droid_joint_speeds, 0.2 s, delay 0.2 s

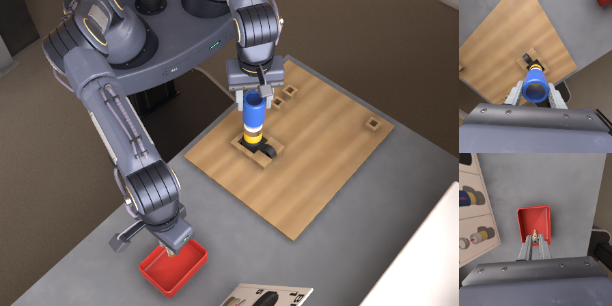R joints 18 51 9 43 -27 83 -109, 617 -408 864, 0 0 -100, -99 -15 0, 13. L joints -57 57 -41 63 16 78 169, 499 -85 923, 0 0 -100, -57 -82 0, 49. Torso joints 405. Base. Camera 1027 -575 1844, -42 34 -84, 64 77 -2

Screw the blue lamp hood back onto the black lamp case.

[0.00, 0.00, 0.00, 0.00, 0.00, 0.00, 0.00, 0.93, -0.01, -0.01, 0.00, 0.02, 0.00, -0.01, 0.00, 0.64, 0.000, 0.000, 0.000, 0.00]
